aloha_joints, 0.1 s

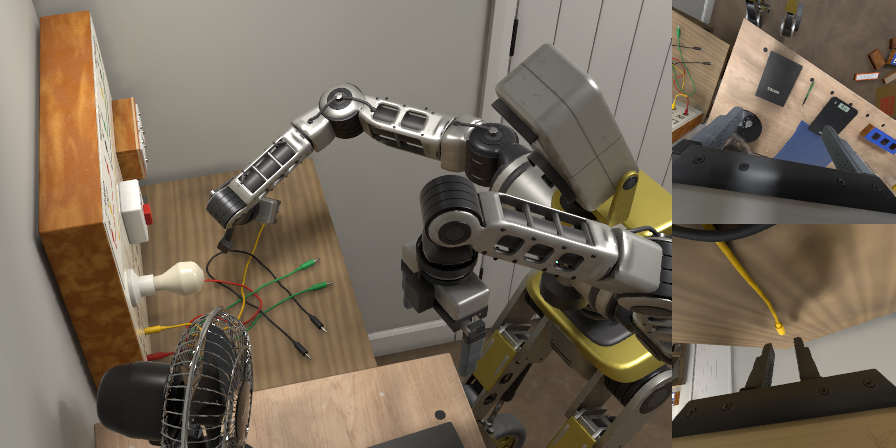R joints 87 63 -108 74 71 -112 149, 351 -553 44, -58 -48 -66, 64 -77 0, 28. L joints 151 12 -131 49 -33 115 -153, 437 162 472, 0 0 -100, 0 100 0, 110. Torso joints 360. Base. Camera 870 705 1367, -33 -61 -72, -87 50 -2
[2.629, 0.209, -2.289, 0.848, -0.569, 2.006, -2.664, 1.00, 1.522, 1.102, -1.890, 1.285, 1.234, -1.963, 2.607, 0.26, 0.360, 0.000, 0.000, 0.000]

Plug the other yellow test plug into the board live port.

[2.629, 0.209, -2.289, 0.849, -0.569, 2.006, -2.664, 1.00, 1.482, 1.110, -1.891, 1.282, 1.232, -1.923, 2.619, 0.26, 0.360, 0.000, 0.000, 0.000]
